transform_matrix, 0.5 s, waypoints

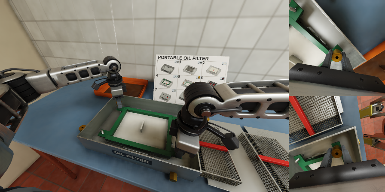R 313 -31 68, 0 0 -100, -100 5 0, 29. L 453 282 68, 0 0 -100, 80 61 0, 27. Base. Head 19 36. Camera 123 29 402, 77 26 -58, 32 -95 0
right matrix: -0.047 -0.999 -0.002 0.313 -0.999 0.047 0.000 -0.031 0.000 0.002 -1.000 0.068; gripper: 0.029
left matrix: -0.606 0.796 0.001 0.453 0.796 0.606 0.002 0.282 0.001 0.002 -1.000 0.068; gripper: 0.027
base: 0.000 0.000 0.000
head: 0.331 0.620

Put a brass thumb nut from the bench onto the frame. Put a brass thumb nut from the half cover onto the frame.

right matrix: -0.915 -0.404 0.000 0.315 -0.404 0.915 0.002 -0.032 0.000 0.002 -1.000 0.066; gripper: 0.000
left matrix: 0.434 0.901 0.002 0.451 0.901 -0.434 0.000 0.281 0.001 0.001 -1.000 0.067; gripper: 0.000
